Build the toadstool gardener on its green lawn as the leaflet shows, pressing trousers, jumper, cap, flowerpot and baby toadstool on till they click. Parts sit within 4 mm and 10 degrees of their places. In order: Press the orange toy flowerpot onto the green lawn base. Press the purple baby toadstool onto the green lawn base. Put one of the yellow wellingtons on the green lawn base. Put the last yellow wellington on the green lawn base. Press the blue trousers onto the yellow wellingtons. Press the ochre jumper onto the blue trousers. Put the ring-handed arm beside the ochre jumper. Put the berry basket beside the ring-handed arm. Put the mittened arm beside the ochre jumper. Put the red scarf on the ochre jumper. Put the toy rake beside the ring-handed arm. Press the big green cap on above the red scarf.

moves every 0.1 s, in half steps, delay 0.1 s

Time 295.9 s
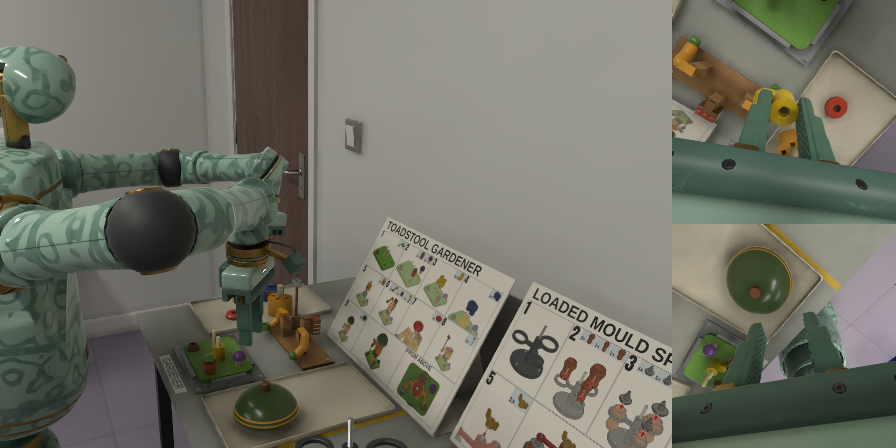C517 R467621481500600500478500402037e452554411 L456626569485598485432501573024e403580617

L469502461500586500500
L469502461500586500500
L469502461500586500500
L470504463500586500500
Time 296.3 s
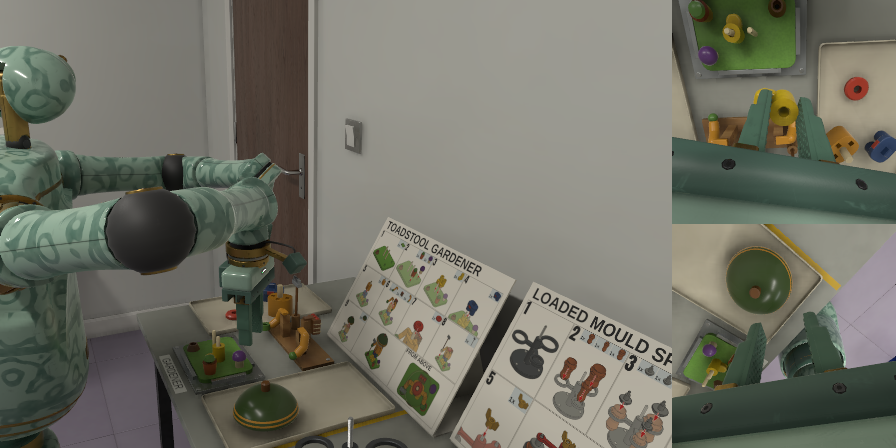C517 R467621481500600500478500402037e452554411 L449626560479598498497501600024e408582610

L471506464502586499500
L471514461502586499500e515508474
L473522460500586500500e515504474
L474540462500586500500e509524476
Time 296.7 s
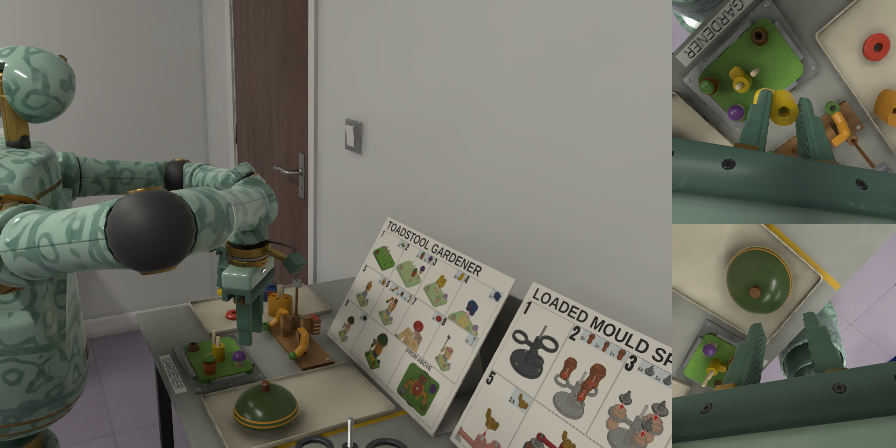C517 R467621481500600500478500402037e452554411 L444629553481598511551500586024e411584606

L475554463499582498500e507542475
L479556471499564498500e501548482
L486550481500544500500
L493528490500520500500
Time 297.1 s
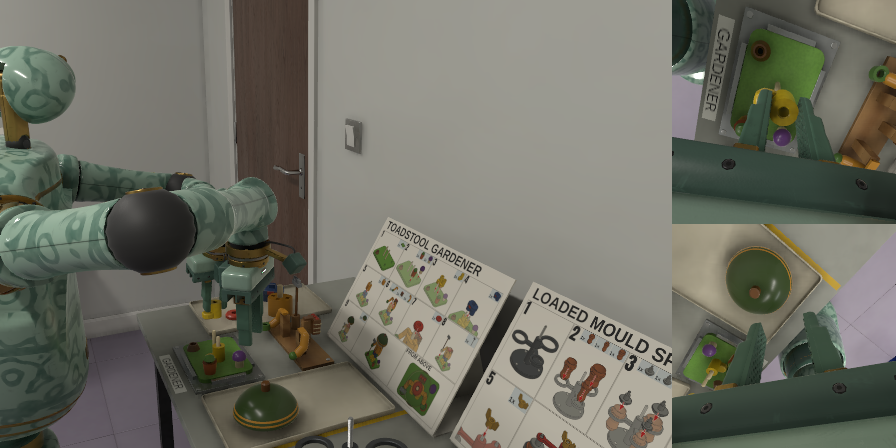C517 R467621481500600500478500402037e452554411 L439640547489598518587501548024e412591601

L496510495
hold
hold
L500510503500502500500
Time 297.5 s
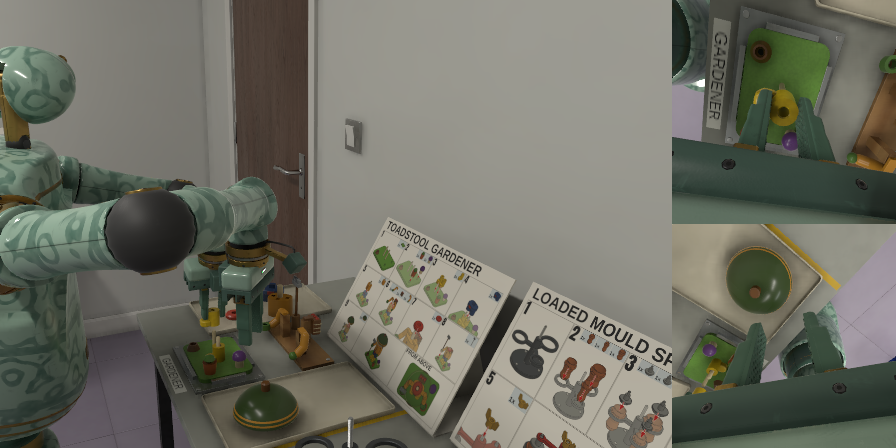C517 R467621481500600500478500402037e452554411 L439642546490598519590501544024e412594600

L499522506499504498500
L498524504
L498520501
L500526500
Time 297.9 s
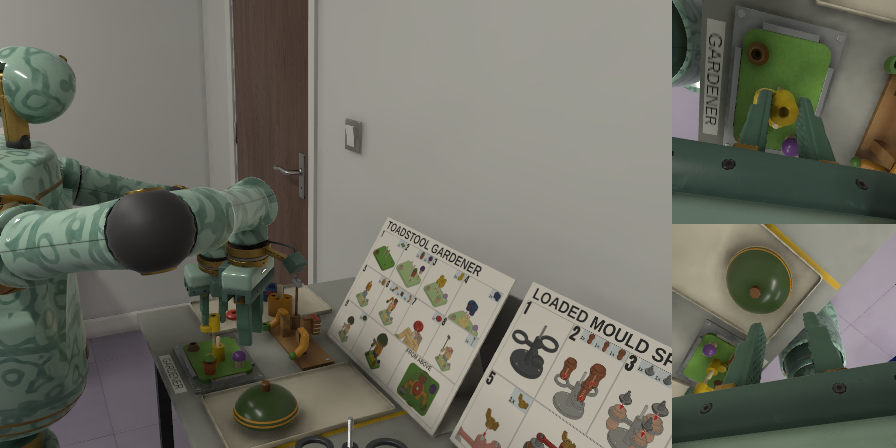C517 R467621481500600500478500402037e452554411 L439646546491598518591501542024e411598600

L500534500
L498542501
L498544501
L500538500
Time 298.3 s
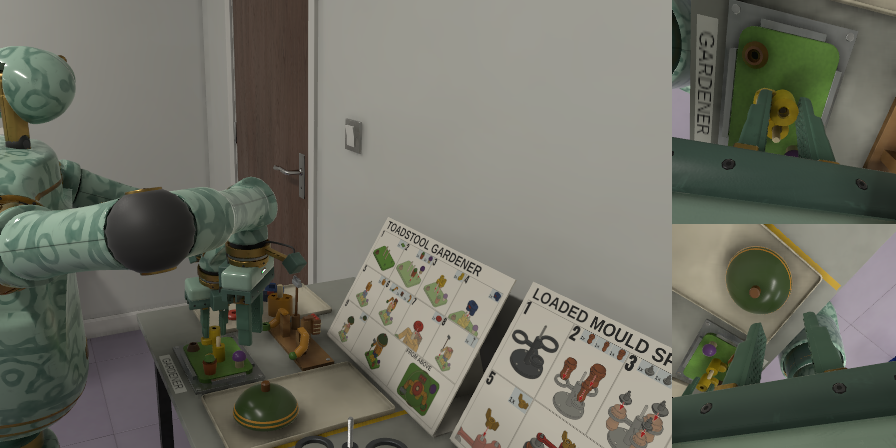C517 R467621481500600500478500402037e452554411 L439654546491598519591501542024e409604599

L500528500
L500514500
hold
hold
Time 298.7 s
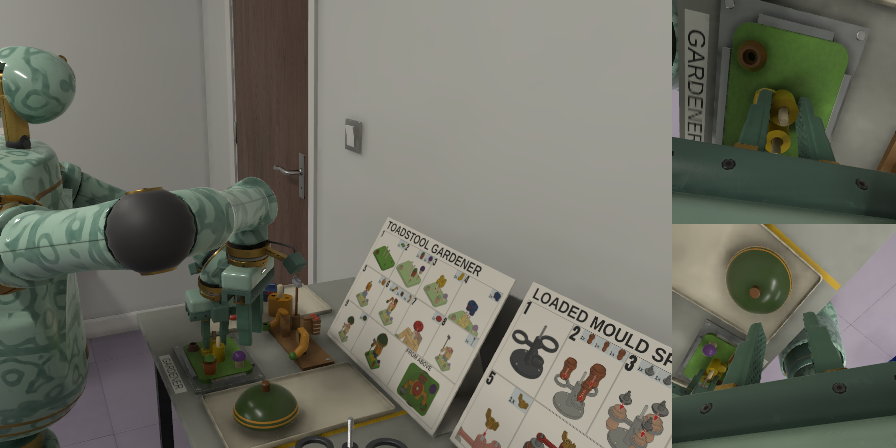C517 R467621481500600500478500402037e452554411 L439659546491598518591501542024e407609598

hold
hold
L501498502
hold
hold
L501500502500500500510
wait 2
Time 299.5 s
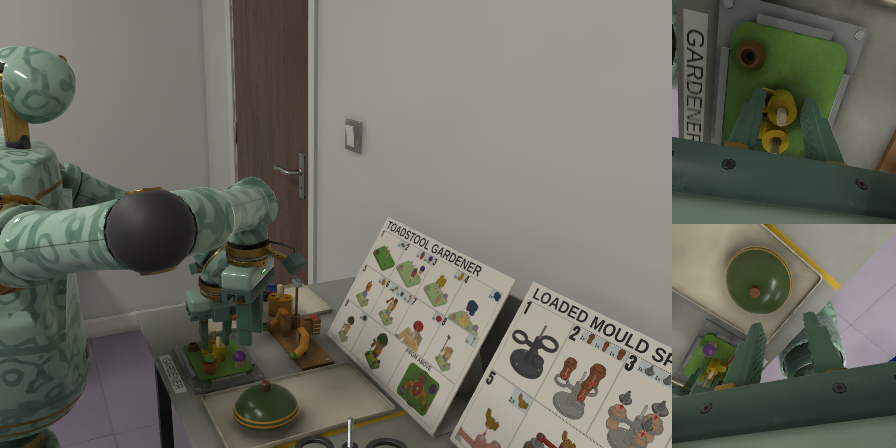C517 R467621481500600500478500402037e452554411 L439659546491598518591501542034e406609598

hold
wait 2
L499470498
L500440500500498500500
L502414513500494500500
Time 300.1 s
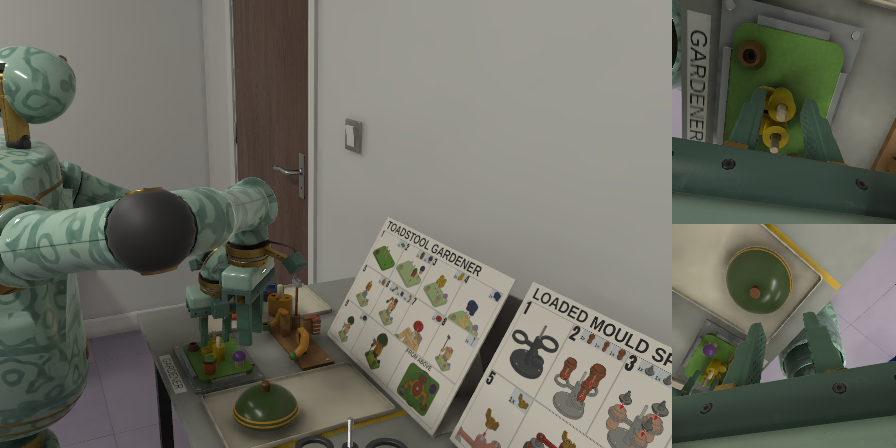C517 R467621481500600500478500402037e452554411 L439653546491598518591500542034e409604599

L507404530497490500506e509422533
L514408552496480498500e495430546
L519428573496472498507
L525454594495464496500
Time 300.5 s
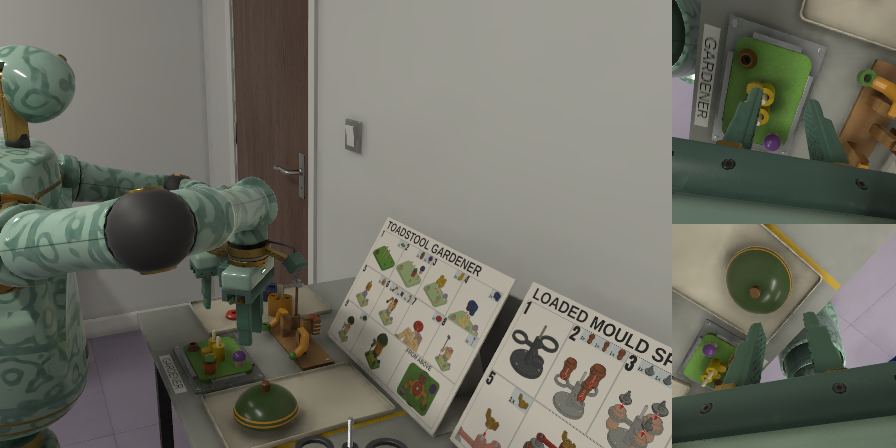C517 R467621481500600500478500402037e452554411 L442635556490598515584500554045e408590609

L529476603494460495506
L529492606496460495500
L530496607496460495504
L531498609497458492500
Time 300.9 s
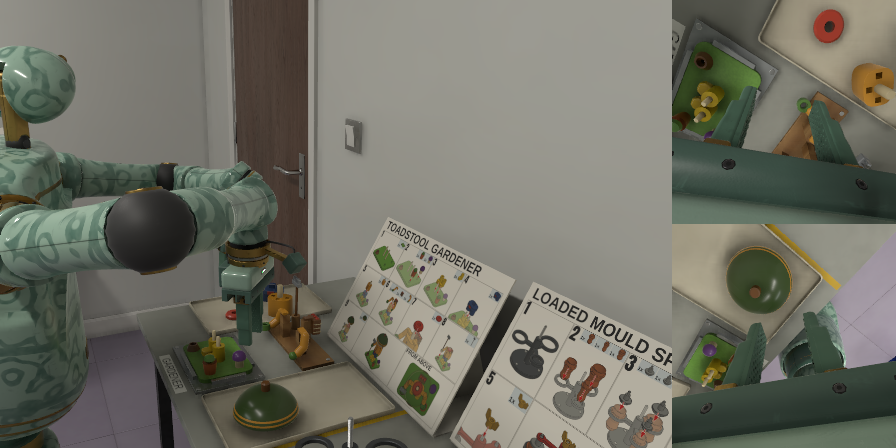C517 R467621481500600500478500402037e452554411 L448632578491599508565500576055e399588620

L529500610497458492504
L529502610497460492500
L529506606497460492504
L530514605498460491500
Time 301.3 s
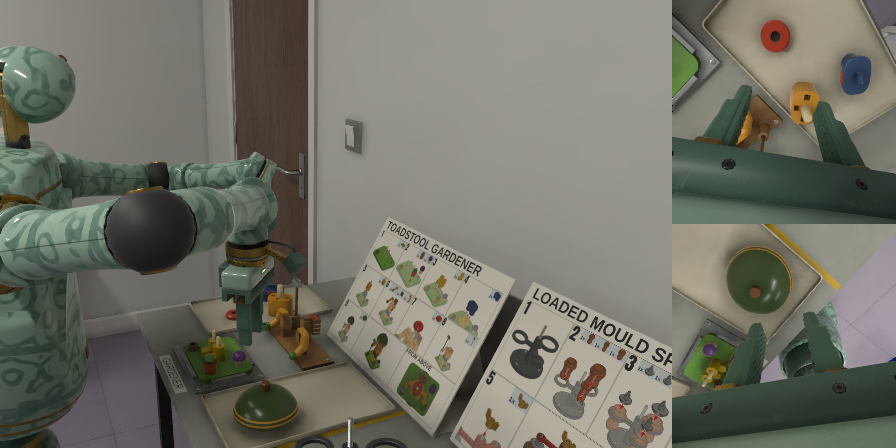C517 R467621481500600500478500402037e452554411 L454632599494600503543500590063e393589625

L529526600498462491500
L525552588500466493500
L521574569501474494500
L514574542502484496500
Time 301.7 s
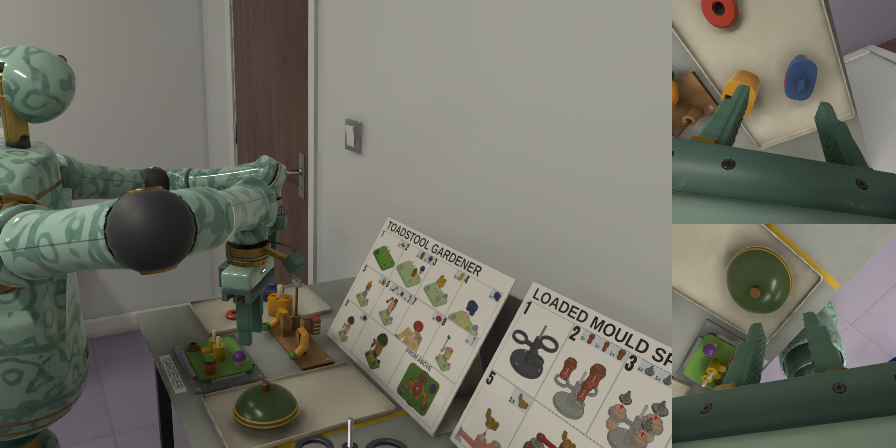C517 R467621481500600500478500402037e452554411 L460640618498600500518501598063e390593627

L507560522502492496500
L503532508
hold
L500500497
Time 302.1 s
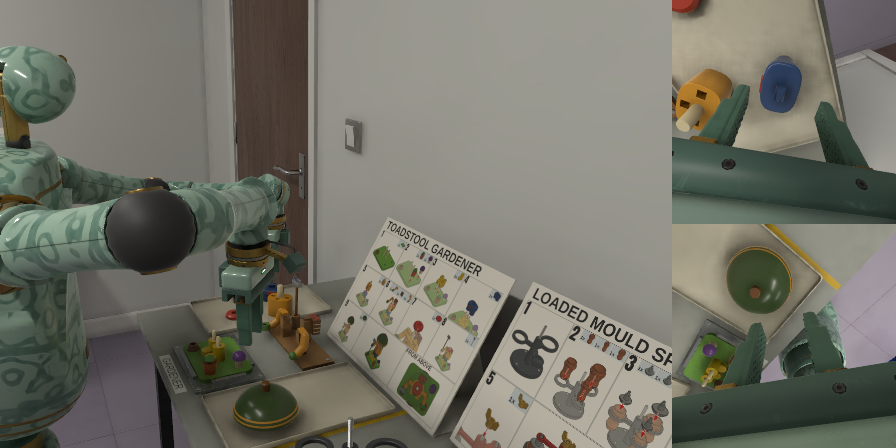C517 R467621481500600500478500402037e452554411 L461651623499600500512500599063e389599625

hold
hold
hold
L499522496
L498544494499500498500
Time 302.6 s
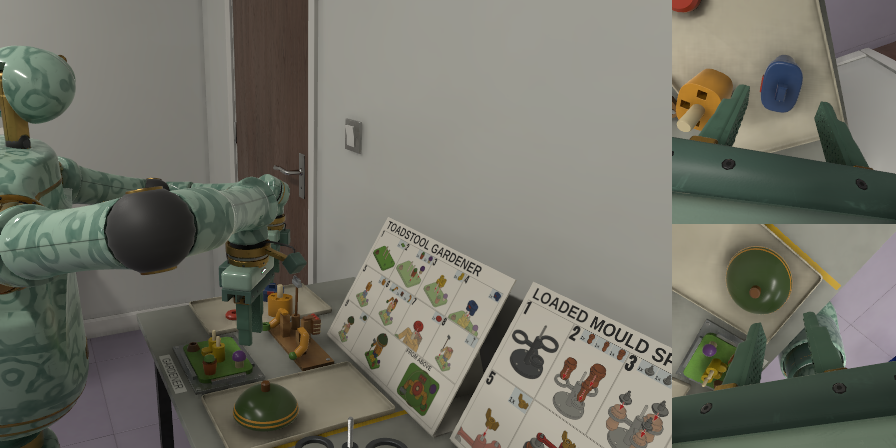C517 R467621481500600500478500402037e452554411 L461651623500600501512499599063e389600624

L499554496
L500546500
L500530500
L499514498
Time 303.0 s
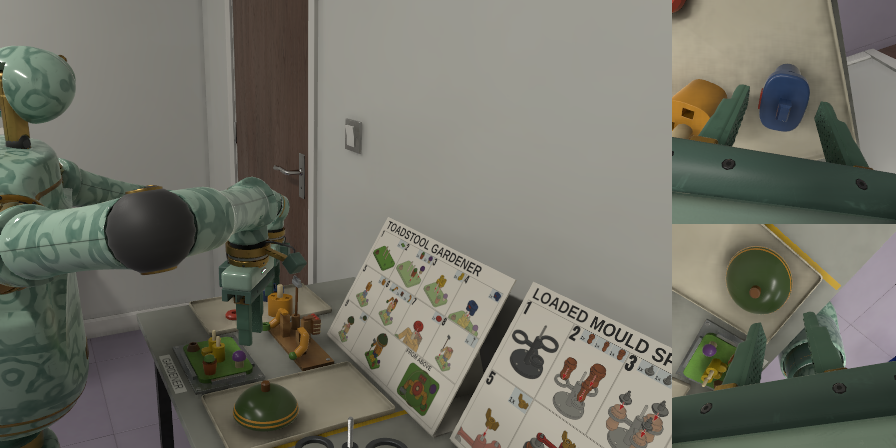C517 R467621481500600500478500402037e452554411 L461661622500600500512500599063e389605622

L499504498
hold
hold
L500498500500500500460
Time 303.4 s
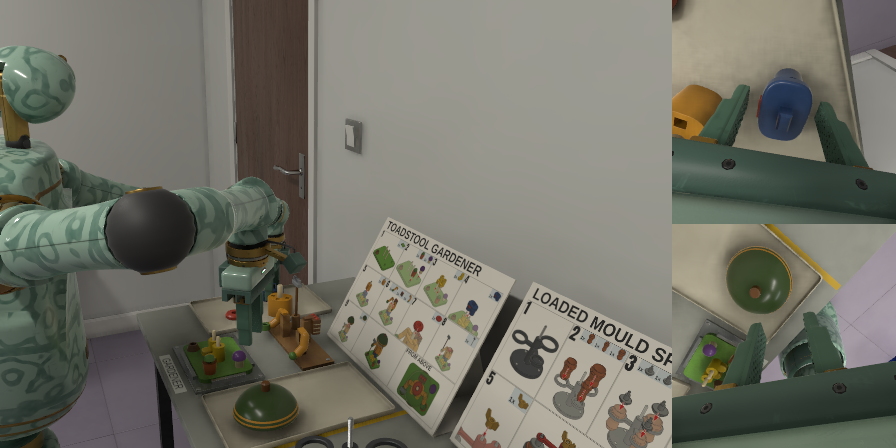C517 R467621481500600500478500402037e452554411 L461663622500600500513500599063e389605622

L500498500500500500460
L500498500500500500460
L498500501500500500490
L499498498500500500490
L499498498500500500490
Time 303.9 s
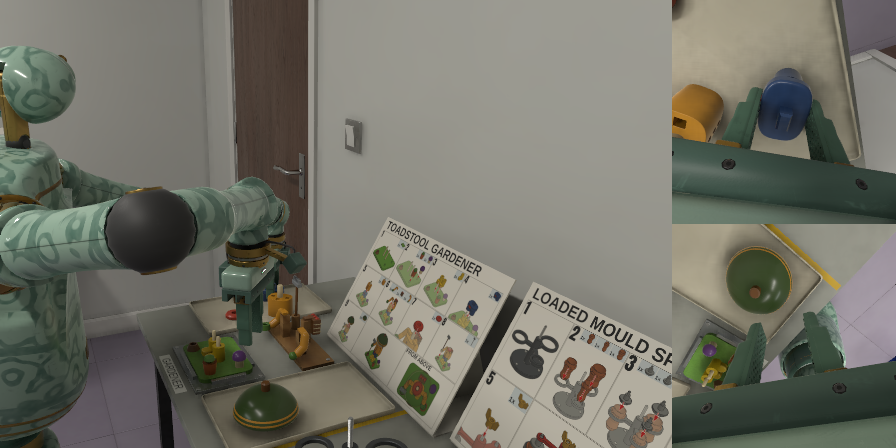C517 R467621481500600500478500402037e452554411 L461662622500600500513500599041e389605622

hold
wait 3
L499474498500502500500
L497448492500504500500
L493428473500510500500
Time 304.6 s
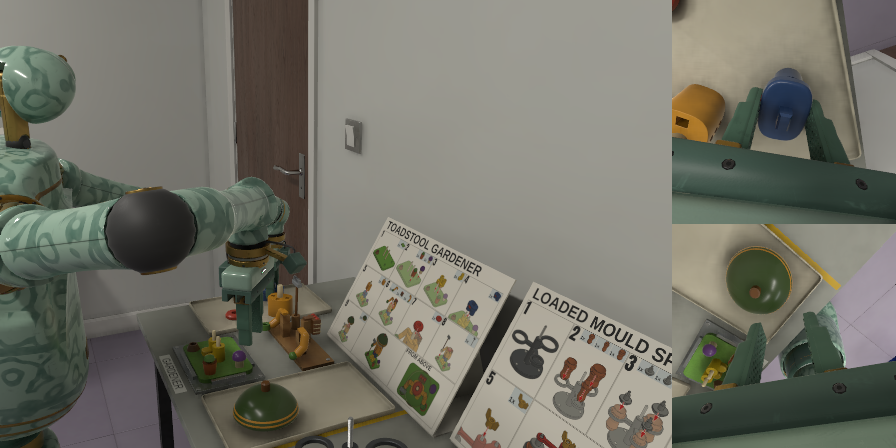C517 R467621481500600500478500402037e452554411 L461661622500600500513500599041e389605623

L486422451500516500500
L482418436498522501500
L480422430500526503500
L479434421500528503500
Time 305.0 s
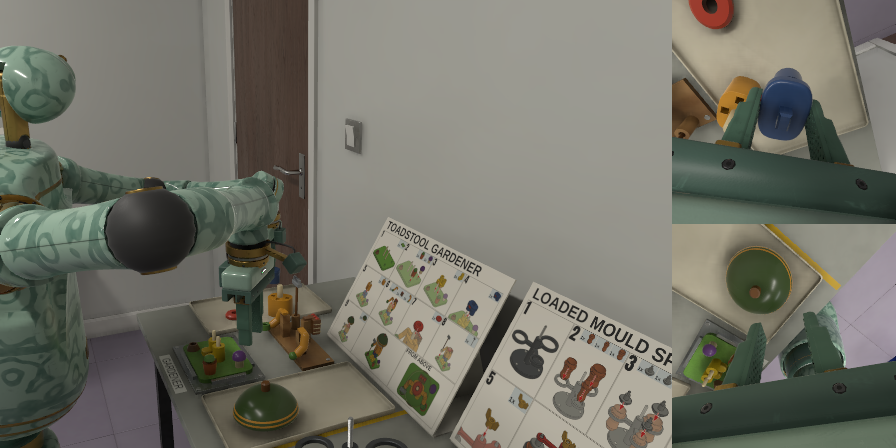C517 R467621481500600500478500402037e452554411 L459643611501600500526500597041e388597626

L478448409498530501500
L475464402498534501500
L472480399498536501500
L471492394500536503500
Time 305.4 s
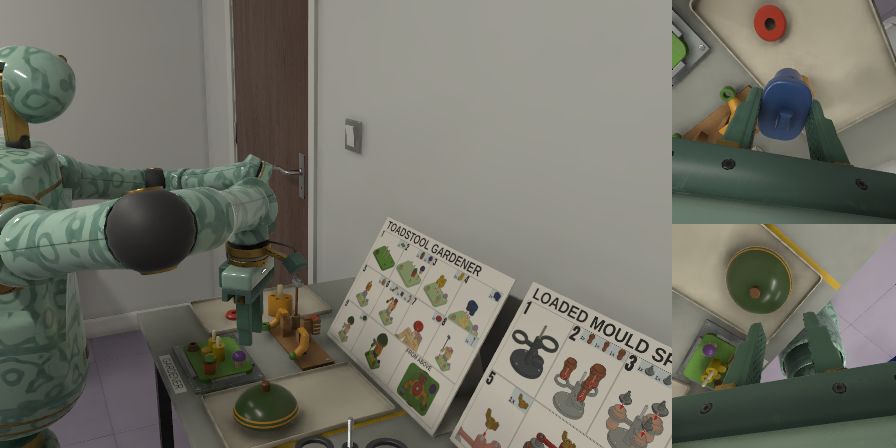C517 R467621481500600500478500402037e452554411 L454633592501600500547499588041e391593625

L473498396500536503500
L473502393498536501500
L473506396498536501500e534518462
L472514399498536501500
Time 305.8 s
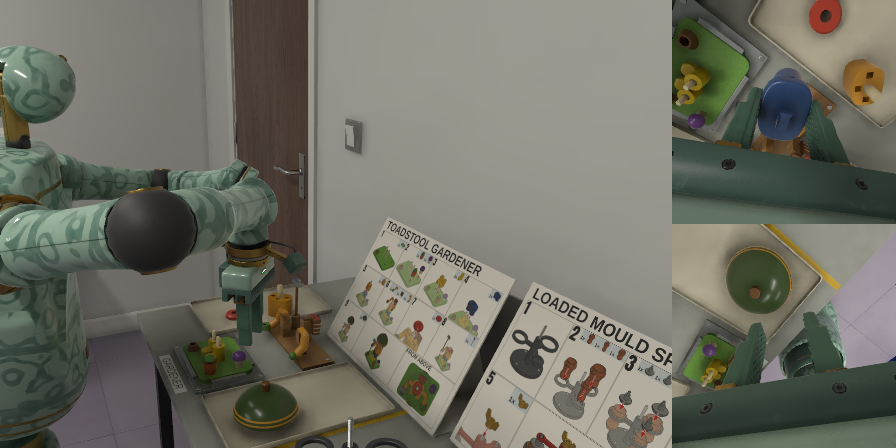C517 R467621481500600500478500402037e452554411 L448633571500600500568500573041e398594619

L473520400498536501500
L475526402500534500500
L475530406500532500500
L480532430500524500500
